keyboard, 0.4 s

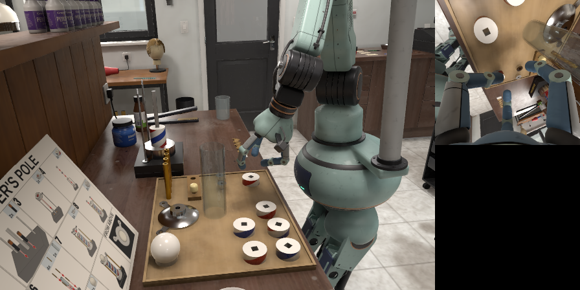R 87 366 758, -32 92 20, -82 -38 43, 52, tips 0 -15 132, 37 21 147, -38 21 147. Base. Camera 494, -1 39 92, 100 3 0

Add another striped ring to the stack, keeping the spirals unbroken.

> d28 f55 s54 i1 e10 j3
